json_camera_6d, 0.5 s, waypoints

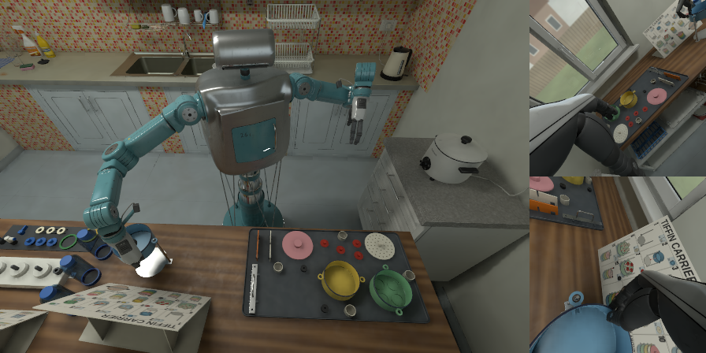R -442 276 829, -21 45 87, 54 80 -28, 0, tips 15 39 124, 21 52 125, 5 53 125. L 347 -179 955, 1 67 74, 10 -74 67, 96, tips 15 12 123, 21 -106 124, 4 -106 125. Base. Camera 991, 0 -67 -74
{"right": {"position": [-0.442, 0.276, 0.829], "rotation": [0.816, -0.408, 0.409, 0.538, 0.796, -0.278], "gripper": 0.000, "thumb": [0.015, 0.039, 0.124], "index": [0.021, 0.052, 0.125], "middle": [0.005, 0.053, 0.125]}, "left": {"position": [0.347, -0.179, 0.955], "rotation": [-0.995, -0.068, 0.069, 0.097, -0.740, 0.666], "gripper": 0.096, "thumb": [0.015, 0.012, 0.123], "index": [0.021, -0.106, 0.124], "middle": [0.004, -0.106, 0.125]}, "base": [0.000, 0.000, 0.000]}

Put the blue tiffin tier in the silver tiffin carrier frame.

{"right": {"position": [-0.441, 0.330, 0.887], "rotation": [0.814, -0.414, 0.408, 0.542, 0.795, -0.274], "gripper": 0.000, "thumb": [0.017, 0.056, 0.118], "index": [0.020, 0.041, 0.121], "middle": [0.005, 0.048, 0.123]}, "left": {"position": [0.347, -0.179, 0.955], "rotation": [-0.995, -0.068, 0.069, 0.097, -0.740, 0.666], "gripper": 0.096, "thumb": [0.015, 0.012, 0.123], "index": [0.021, -0.106, 0.124], "middle": [0.004, -0.106, 0.125]}, "base": [0.000, 0.000, 0.000]}
